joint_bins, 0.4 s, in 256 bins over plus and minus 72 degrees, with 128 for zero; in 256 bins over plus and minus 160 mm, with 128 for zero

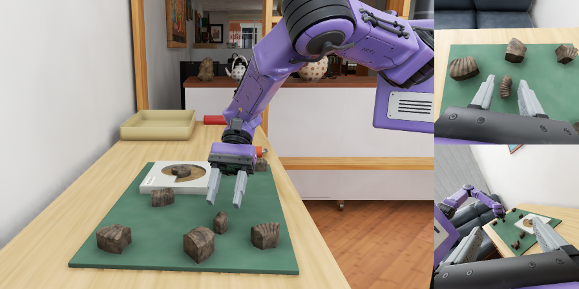R joints 139 59 26 104 47 -74 98, 487 -159 324, 1 100 -7, 98 -2 -18, 94. L joints 132 66 18 122 27 116 116, 358 476 72, -16 69 -70, 98 22 0, 45. Torso joints 698. Camera 25 1075 371, 49 -84 -26, -86 -50 0

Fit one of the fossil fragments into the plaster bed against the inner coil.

128 128 128 128 128 128 128 255 124 129 129 126 127 125 130 122 128
